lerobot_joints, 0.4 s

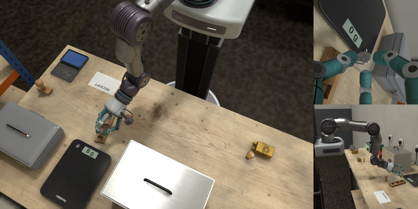R joints 15 87 98 -69 49, 551 -134 85, 86 -24 -45, 9 -80 59, 22, tips 0 -18 123, 14 8 123, -16 9 123. Torso joints 884. Camera 731 205 875, -40 -23 -89, -45 89 -3
{"j1.pos": 15.3, "j2.pos": 87.5, "j3.pos": 98.3, "j4.pos": -68.9, "j5.pos": 48.9, "grip.pos": 18, "thumb_x.pos": 0.0, "thumb_y.pos": -17.9, "thumb_z.pos": 122.9, "index_x.pos": 14.5, "index_y.pos": 8.4, "index_z.pos": 122.9, "middle_x.pos": -15.5, "middle_y.pos": 9.0, "middle_z.pos": 123.3, "t1.pos": 883.9}

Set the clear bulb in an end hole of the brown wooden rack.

{"j1.pos": 16.6, "j2.pos": 89.9, "j3.pos": 94.2, "j4.pos": -68.1, "j5.pos": 53.4, "grip.pos": 5, "thumb_x.pos": 0.0, "thumb_y.pos": -15.9, "thumb_z.pos": 122.2, "index_x.pos": 12.5, "index_y.pos": 6.4, "index_z.pos": 121.9, "middle_x.pos": -14.2, "middle_y.pos": 7.8, "middle_z.pos": 122.4, "t1.pos": 883.9}
